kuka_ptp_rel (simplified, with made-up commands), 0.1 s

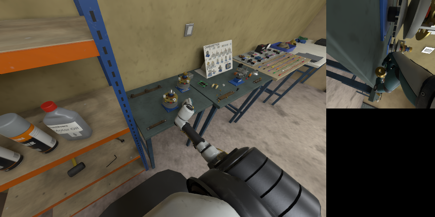R joints 1 27 92 -30 -60 3, 436 -538 14, -9 -81 -58, 99 -11 0, 25, tips 16 19 107, 16 75 108, 6 44 74, -10 40 66, -21 39 59. Torso joints 360. Base. Head -31 46. Camera 73 -47 611, 57 -36 -73, -52 -85 1

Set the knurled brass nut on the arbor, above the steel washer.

PTP_REL {A1 0.31, A2 -0.26, A3 -0.20, A4 -0.38, A5 -0.51, A6 0.18}
GRIP(25.8)
